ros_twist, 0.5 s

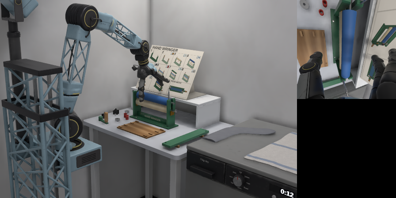R 677 38 196, 34 0 -94, 94 -1 34, 152, tips 0 -88 178, 30 121 160, 0 90 178, -30 117 164. Camera -938 -1503 754, 69 67 -26, 70 -72 0

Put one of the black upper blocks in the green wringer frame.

twist: {linear: {x: -0.037, y: 0.001, z: 0.034}, angular: {x: -0.12, y: 0.05, z: 0.37}}
gripper: {position: 0.142}
thumb: {thumb_x: 0.000, thumb_y: 0.025, thumb_z: 0.002}
index: {index_x: 0.000, index_y: 0.002, index_z: -0.002}
middle: {middle_x: 0.000, middle_y: -0.021, middle_z: 0.000}
ring: {ring_x: 0.000, ring_y: 0.005, ring_z: -0.004}
